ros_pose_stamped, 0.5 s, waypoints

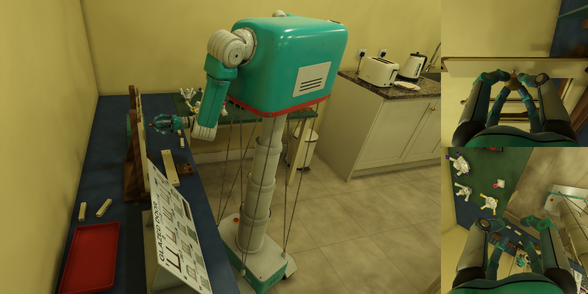R 412 -302 1221, 29 15 -95, -76 64 -13, 30, tips 0 -22 123, 22 0 123, 0 22 123, -21 0 123. L 397 372 971, 37 93 0, 66 -26 -71, 21, tips 0 16 123, 18 0 122, 0 -18 123, -16 0 123. Base. Camera -631 833 1585, 64 -54 -55, -61 -79 7
right_pose: {position: {x: 0.4118, y: -0.3024, z: 1.2206}, orientation: {x: -0.427, y: 0.889, z: 0.004, w: 0.164}}
right_gripper: {position: 0.0303}
right_thumb: {thumb_x: 0.0000, thumb_y: -0.0220, thumb_z: 0.1234}
right_index: {index_x: 0.0221, index_y: 0.0000, index_z: 0.1234}
right_middle: {middle_x: 0.0000, middle_y: 0.0217, middle_z: 0.1233}
right_ring: {ring_x: -0.0214, ring_y: 0.0000, ring_z: 0.1226}
left_pose: {position: {x: 0.3970, y: 0.3715, z: 0.9715}, orientation: {x: -0.692, y: -0.142, z: -0.391, w: 0.590}}
left_gripper: {position: 0.0206}
left_thumb: {thumb_x: 0.0000, thumb_y: 0.0158, thumb_z: 0.1233}
left_index: {index_x: 0.0183, index_y: 0.0000, index_z: 0.1225}
left_middle: {middle_x: 0.0000, middle_y: -0.0182, middle_z: 0.1230}
left_ring: {ring_x: -0.0156, ring_y: 0.0000, ring_z: 0.1227}
base: {forward: 0.0000, left: 0.0000, turn_left: 0.000}

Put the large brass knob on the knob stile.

right_pose: {position: {x: 0.4118, y: -0.3023, z: 1.2206}, orientation: {x: -0.427, y: 0.889, z: 0.005, w: 0.163}}
right_gripper: {position: 0.0304}
right_thumb: {thumb_x: 0.0000, thumb_y: -0.0221, thumb_z: 0.1236}
right_index: {index_x: 0.0215, index_y: 0.0000, index_z: 0.1232}
right_middle: {middle_x: 0.0000, middle_y: 0.0212, middle_z: 0.1233}
right_ring: {ring_x: -0.0215, ring_y: 0.0000, ring_z: 0.1226}
left_pose: {position: {x: 0.4019, y: 0.3825, z: 0.9711}, orientation: {x: -0.691, y: -0.143, z: -0.392, w: 0.590}}
left_gripper: {position: 0.0056}
left_thumb: {thumb_x: 0.0010, thumb_y: -0.0062, thumb_z: 0.1103}
left_index: {index_x: -0.0135, index_y: -0.0010, index_z: 0.0997}
left_middle: {middle_x: 0.0050, middle_y: 0.0137, middle_z: 0.1020}
left_ring: {ring_x: 0.0114, ring_y: -0.0010, ring_z: 0.1047}
base: {forward: 0.0001, left: 0.0000, turn_left: 0.000}
